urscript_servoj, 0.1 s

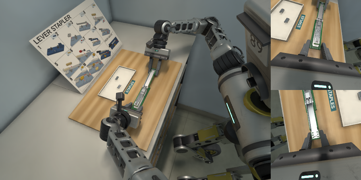R joints 130 95 -114 123 -64 80 -38, 343 -299 30, 20 49 -85, 93 -38 0, 27. L joints 113 14 -123 82 0 50 -91, 425 -97 27, -31 -76 -57, -93 38 0, 38. Torso joints 227. Base. Camera 377 280 607, 7 -63 -78, -100 -3 -6
servoj([2.2766, 1.6537, -1.9976, 2.1389, -1.1200, 1.3914, -0.6557]) # right
rq_move(192) # right
servoj([1.9751, 0.2382, -2.1555, 1.4338, 0.0024, 0.8759, -1.5805]) # left
rq_move(168) # left
set_torso([0.227])
set_base([0.000, 0.000, 0.0000])

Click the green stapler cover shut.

servoj([2.2894, 1.6015, -1.9702, 2.1373, -1.1267, 1.4352, -0.5997]) # right
rq_move(197) # right
servoj([1.9730, 0.2390, -2.1560, 1.4340, 0.0013, 0.8753, -1.5823]) # left
rq_move(191) # left
set_base([0.000, 0.000, -0.0001])
